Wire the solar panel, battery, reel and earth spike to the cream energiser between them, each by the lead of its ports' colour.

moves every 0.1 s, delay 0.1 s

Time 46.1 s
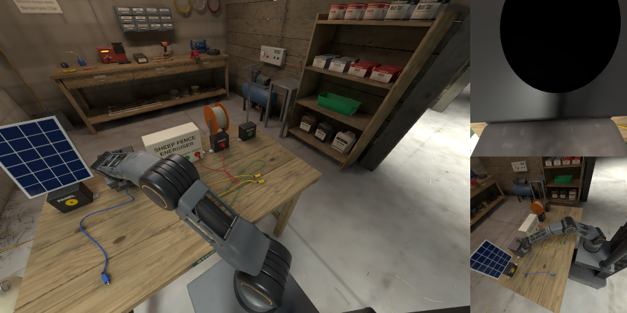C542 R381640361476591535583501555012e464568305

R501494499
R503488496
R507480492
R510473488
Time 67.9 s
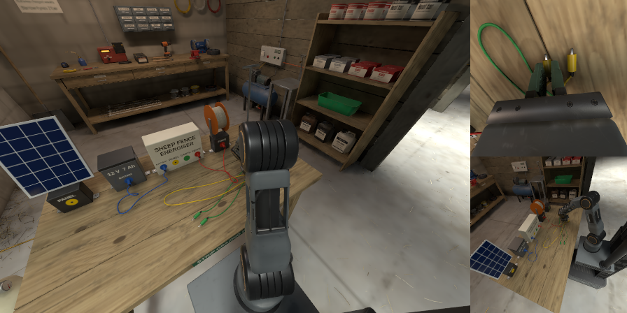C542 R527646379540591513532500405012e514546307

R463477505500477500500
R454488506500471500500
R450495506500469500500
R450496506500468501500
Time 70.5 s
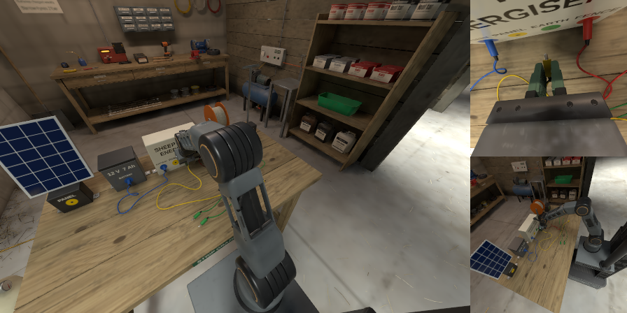C542 R442632387477591535583500555012e496549307

R472516496
R474514498
R480509502
R488504506
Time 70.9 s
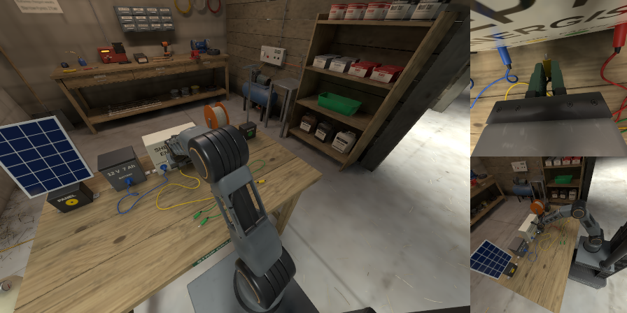C542 R432638386477591535583500555012e490552310

R492502509
R494500509
R495500507
R496499506
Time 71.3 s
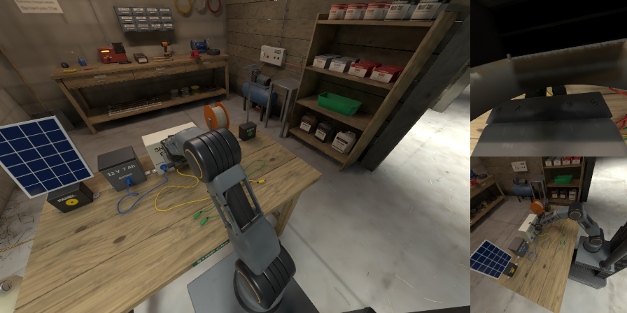C542 R427639389477591535583500555012e487555313

R496499507
hold
hold
hold
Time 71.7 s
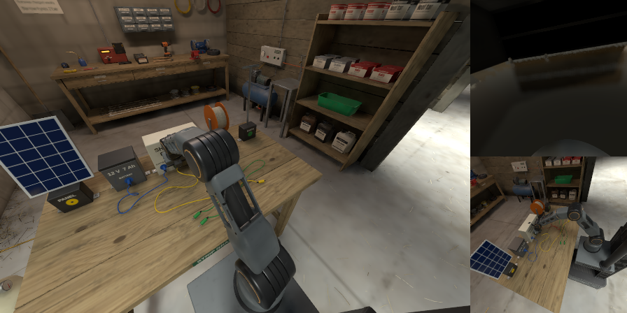C542 R426639390477591534583500555012e486557314

hold
R498499505
R497499506
R497499507
R497500507
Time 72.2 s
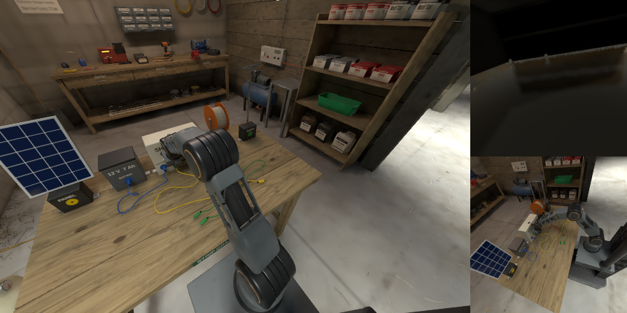C542 R426639391477591534583500555012e486557314

R496499508
R496499509
hold
hold
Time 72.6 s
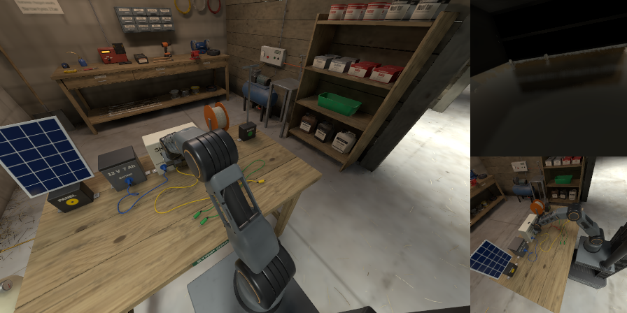C541 R426639391478592533583500555012e485557315

hold
R498499505
R499499501
R500499500
R501499499
